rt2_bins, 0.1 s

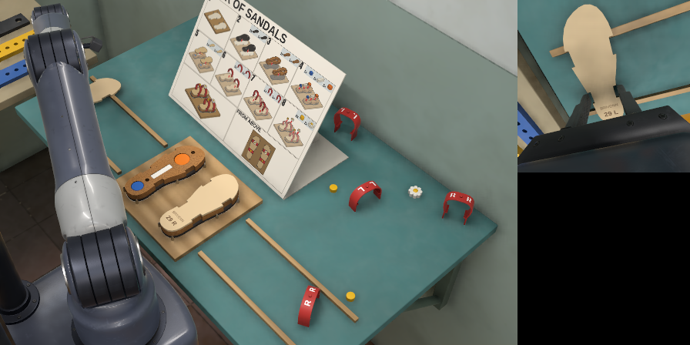R 313 594 23, 0 0 -100, 0 -100 0, 51. Base. Camera -180 -645 1176, 44 50 -75, 76 -65 0

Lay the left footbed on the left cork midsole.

0 128 128 128 128 128 128 184 128 128 128
